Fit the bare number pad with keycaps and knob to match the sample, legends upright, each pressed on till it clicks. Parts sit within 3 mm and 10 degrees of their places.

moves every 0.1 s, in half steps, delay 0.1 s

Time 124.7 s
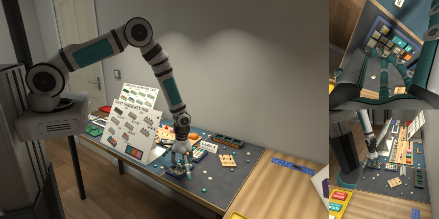C520 R517648459500600500585500553014t500485646i609465632m509512647r491512646l389464631e474493447

R499506498
hold
hold
hold
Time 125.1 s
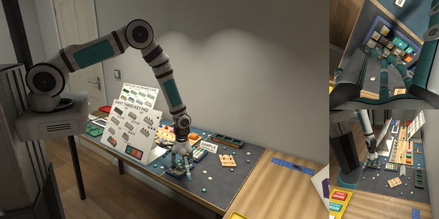C520 R517649459500600500585500553014t500485646i609465632m509512647r491512646l389464631e475494447

hold
Rt500497500i502499499m502502500r498502500l499500499
Rt500494500i503499497m503504500r496505500l498500498
Rt500493500i503499497m504505500
Rl497499497
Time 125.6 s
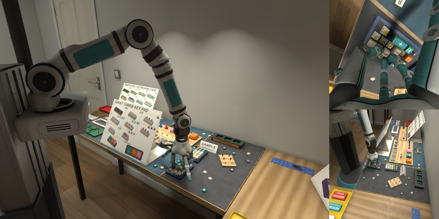C520 R517649459500600500585500553022t500481646i611464630m511515646r489516646l390464632e475494447

hold
R499494498
R499482498
R499478498l497499497
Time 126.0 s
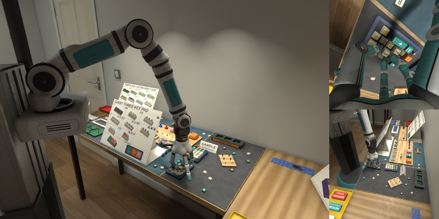C520 R517647459500600500585500553027t500478646i613464629m513517646r488517646l389464631e474493447

hold
hold
hold
hold
R500492500500496500500t500496500m503504500r497504500
